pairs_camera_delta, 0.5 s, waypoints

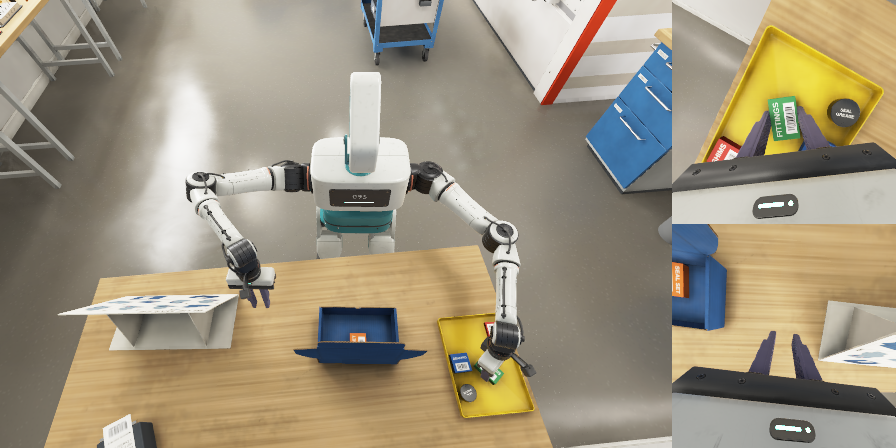R -238 251 1036, 2 68 73, -100 -1 4, 30. L 492 466 1040, 18 68 71, -75 57 -35, 48. Base. Camera 1960, -2 -54 -84

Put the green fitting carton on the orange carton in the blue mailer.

L: position x=-2 y=-24 z=-38 grip=-11
